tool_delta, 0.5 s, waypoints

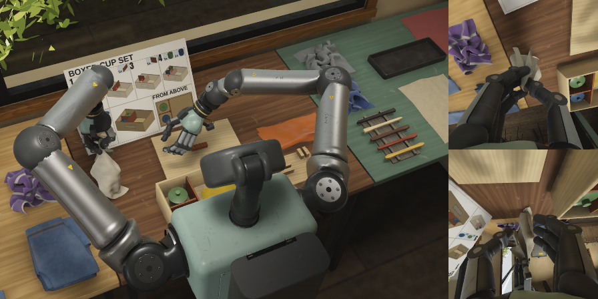R -99 1407 1138, -63 71 -31, 43 0 -90, 34, tips 0 -27 145, 23 25 146, 0 25 146, -23 25 147. L -297 1329 1061, 0 100 1, 100 0 5, 0, tips 0 10 145, 23 2 145, 0 -7 148, -23 3 145. Base. Camera 1554, 4 78 62, 100 -5 0

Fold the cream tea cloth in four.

R499500503500499500500t500500500i500501500m500500500r500500500 L500500498500500500501t500492497i500500500m500508497r500500500 B500500500
